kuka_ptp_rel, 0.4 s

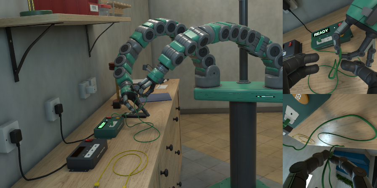R joints 44 16 -8 21 79 21 114, 743 -402 885, 60 54 -59, -80 43 -42, 42, tips 0 -8 145, 12 96 134, -12 6 144. L joints -53 21 14 8 16 17 12, 752 -362 960, 31 -60 -74, -93 -4 -36, 38, tips 0 28 130, 12 -27 131, -12 -27 131. Camera 1986 239 1279, -88 -42 -22, -42 91 -8

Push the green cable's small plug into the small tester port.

R: GRIP(26.7)
R: SET_thumb({thumb_x 0.0, thumb_y 13.8, thumb_z -8.5})
R: SET_middle({middle_x 0.0, middle_y -8.9, middle_z -5.6})
L: PTP_REL {A1 0.33, A2 -0.68, A3 0.01, A4 0.68, A5 -0.80, A6 -0.29, A7 -0.08}
L: GRIP(38.5)
